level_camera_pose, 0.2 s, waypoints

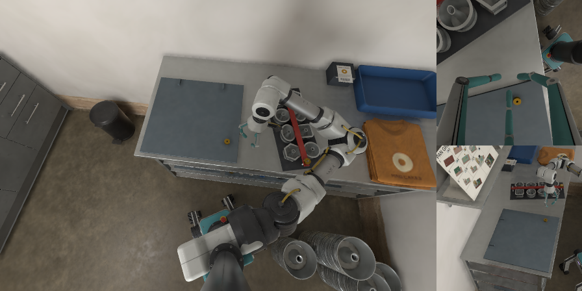R 153 816 348, 0 100 -1, -80 -1 -60, 42, tips 0 -28 199, 24 14 200, -24 13 199. Base. Camera 913, 0 93 36, 100 0 0
R538704337500600499420499440042t500500500i500500500m500500500 B500500500

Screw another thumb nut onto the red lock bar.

R520704339500600500454500411042t500501500
